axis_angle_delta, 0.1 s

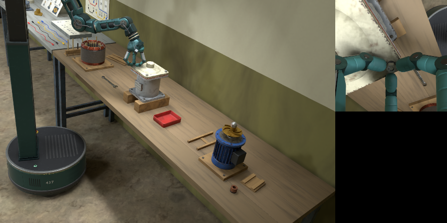R 490 -284 227, 1 0 -100, -74 67 -1, 17, tips 0 -17 137, 15 8 136, -15 9 137. Base. Camera -3 -1971 986, 35 79 -51, 94 -33 13

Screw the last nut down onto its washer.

position: -0.1 0.1 0.0; rotation: 0.00 0.00 -1.00 2.0; gripper: 1.2; thumb: 0.0 0.4 0.0; index: -0.3 -0.1 0.1; middle: 0.3 -0.2 0.0
base: 0.0 0.0 0.0
